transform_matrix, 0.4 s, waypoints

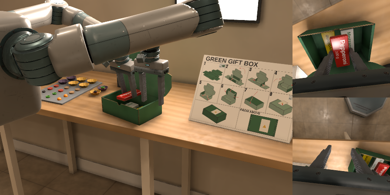R 557 -165 151, 3 1 -100, -17 99 0, 68. L 637 56 104, 24 6 -97, -4 100 5, 54. Base. Camera -304 -971 633, 66 65 -37, 69 -72 -3
right matrix: -0.985 -0.170 0.033 0.557 -0.170 0.985 0.005 -0.165 -0.034 0.000 -0.999 0.151; gripper: 0.068
left matrix: -0.970 -0.044 0.238 0.637 -0.032 0.998 0.056 0.056 -0.240 0.046 -0.970 0.104; gripper: 0.054
base: 0.000 0.000 0.000

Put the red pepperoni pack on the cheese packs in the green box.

right matrix: -0.986 -0.165 0.039 0.557 -0.165 0.986 0.007 -0.164 -0.040 0.001 -0.999 0.151
left matrix: -0.969 -0.056 0.241 0.641 -0.045 0.998 0.051 0.052 -0.243 0.039 -0.969 0.040; gripper: 0.068
base: 0.001 0.000 0.000
